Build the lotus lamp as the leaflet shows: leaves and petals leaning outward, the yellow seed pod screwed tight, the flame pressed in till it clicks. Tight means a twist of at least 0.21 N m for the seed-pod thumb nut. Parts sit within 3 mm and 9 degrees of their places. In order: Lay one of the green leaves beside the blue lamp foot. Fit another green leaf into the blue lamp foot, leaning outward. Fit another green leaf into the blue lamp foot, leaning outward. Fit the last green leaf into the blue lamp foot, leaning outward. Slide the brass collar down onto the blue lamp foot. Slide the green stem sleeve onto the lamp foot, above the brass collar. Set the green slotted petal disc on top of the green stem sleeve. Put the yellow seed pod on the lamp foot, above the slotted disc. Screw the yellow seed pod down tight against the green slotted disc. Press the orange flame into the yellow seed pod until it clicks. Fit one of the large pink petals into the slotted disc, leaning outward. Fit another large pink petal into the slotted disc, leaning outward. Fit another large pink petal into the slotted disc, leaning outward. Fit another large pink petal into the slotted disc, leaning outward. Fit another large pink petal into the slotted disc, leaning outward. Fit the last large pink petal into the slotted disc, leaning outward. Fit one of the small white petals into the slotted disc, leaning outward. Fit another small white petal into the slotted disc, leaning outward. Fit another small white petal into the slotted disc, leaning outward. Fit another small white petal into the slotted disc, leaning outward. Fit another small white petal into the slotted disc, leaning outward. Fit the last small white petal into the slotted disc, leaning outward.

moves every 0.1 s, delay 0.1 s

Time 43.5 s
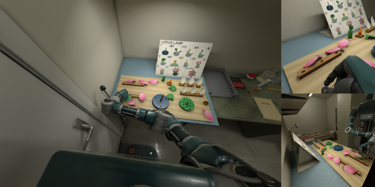C558 R461653349473574561588493548000t515543624i516559626m506544574r490540565l479539559e530620282 E507558

R499499500e505478526
Ri501494500e503473528
Rt501505498i501494498l500500499e501471527
Rm500500497r500501498l500500498e499469526
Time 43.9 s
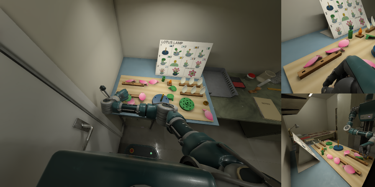C558 R461653349472574561588493548000t515542625i516555626m506543574r490540566l479539560e532612291 E507558

Rr500500497l501500497e496469524
R499499499m500500497r500500497e494466522
R499499499m500500497r500500497l500501498e493471517
Rl500501498e496483509
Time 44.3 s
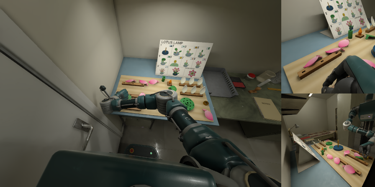C558 R461653349473574561588493548000t515543624i517554626m506543571r490540563l479539557e530598301 E507558

Rm500500498r500501498
R500499499
hold
hold
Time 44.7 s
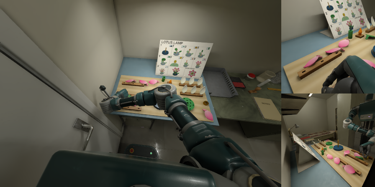C558 R461653349473575561588493548000t515543624i517554626m506544569r490541561l479540555e529594303 E507558

R519492492494502500500i501496499e523508498
R539485484487505499500t501504499e544517494
R554486482482508498500e551521488
R559492482480510498500t500504498e548514489
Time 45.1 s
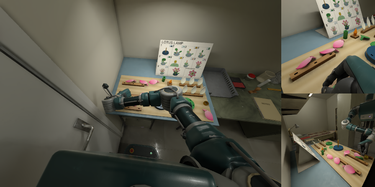C558 R470650345475580554589497545000t515543624i517554626m506543568r491541561l479540555e538597302 E507558

R560496482479512497500t500504498e545505491
R559498482479513497500e542493497
R559499482478514497500e542477505
R560499482478515497500e542468507
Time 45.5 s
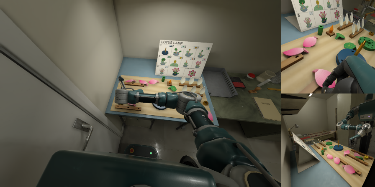C558 R494649337485594531595505530000t515543624i517554626m506543568r491541561l479540555e557600299 E507558

R560499482478517498500i500497499e541468503
R559500482478518498500e539466500
R554503483479517499500t500504499e535465499
R547506486481515499500e529468498
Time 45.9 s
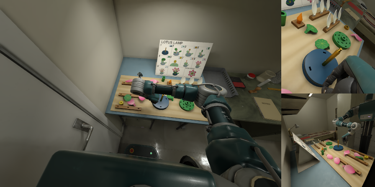C558 R520649329492600503600508504000t515543624i517554626m506543568r491541561l479540555e574586300 E507558

R535511490486511500500e518480498
R522514493492507500500e510492497
R510514496496504499500e503502497
R502511498
